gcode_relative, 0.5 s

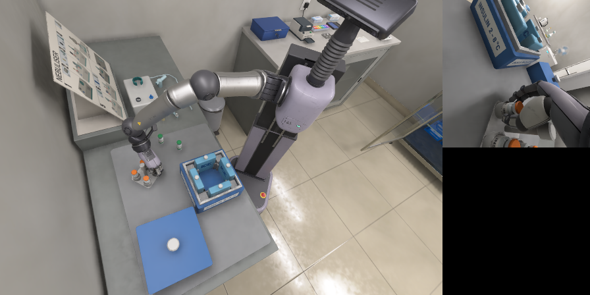R 443 -466 46, 9 -5 -99, 44 90 -1, 23, tips 12 20 105, 20 55 105, 6 56 105, -8 36 47. Base. Camera 738 -199 806, -55 -5 -83, -31 94 15

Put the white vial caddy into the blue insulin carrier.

G91 G1 X6.1 Y-7.1 Z64.7 A1.0 B1.5 C-9.9 S29.7
M100 (index) 0.0 2.6 0.0
M100 (middle) 0.0 1.9 0.0
M100 (ring) 0.0 -1.8 7.6
